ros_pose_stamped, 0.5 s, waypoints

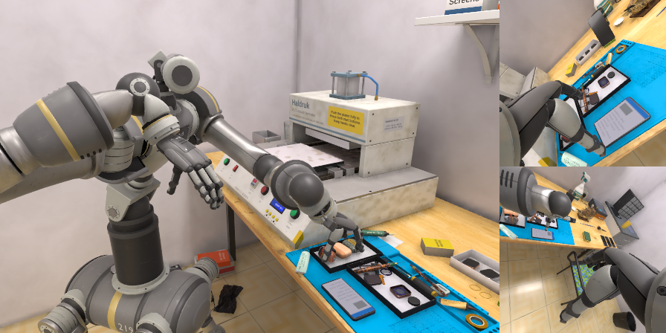R 458 -290 1081, -6 0 -100, 100 0 -6, 81, tips 13 -10 103, 18 89 104, 3 90 105, -11 90 102, -24 88 86. L 715 -76 875, 1 1 -100, -72 -70 -1, 81, tips 13 11 103, 20 -89 104, 5 -90 105, -8 -34 56, -18 -33 50. Camera 757 -771 1333, -34 88 -34, 93 36 -2
right_pose: {position: {x: 0.4579, y: -0.2903, z: 1.0812}, orientation: {x: -0.707, y: -0.707, z: 0.022, w: 0.021}}
right_gripper: {position: 0.0806}
right_thumb: {thumb_x: 0.0125, thumb_y: -0.0104, thumb_z: 0.1033}
right_index: {index_x: 0.0177, index_y: 0.0890, index_z: 0.1043}
right_middle: {middle_x: 0.0033, middle_y: 0.0896, middle_z: 0.1053}
right_ring: {ring_x: -0.0105, ring_y: 0.0899, ring_z: 0.1022}
right_little: {little_x: -0.0237, little_y: 0.0878, little_z: 0.0858}
left_pose: {position: {x: 0.7147, y: -0.0757, z: 0.8748}, orientation: {x: -0.921, y: 0.389, z: -0.005, w: 0.005}}
left_gripper: {position: 0.0806}
left_thumb: {thumb_x: 0.0131, thumb_y: 0.0106, thumb_z: 0.1032}
left_index: {index_x: 0.0197, index_y: -0.0894, index_z: 0.1042}
left_middle: {middle_x: 0.0052, middle_y: -0.0897, middle_z: 0.1054}
left_ring: {ring_x: -0.0082, ring_y: -0.0339, ring_z: 0.0555}
left_little: {little_x: -0.0175, little_y: -0.0330, little_z: 0.0502}

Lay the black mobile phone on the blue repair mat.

finished: true
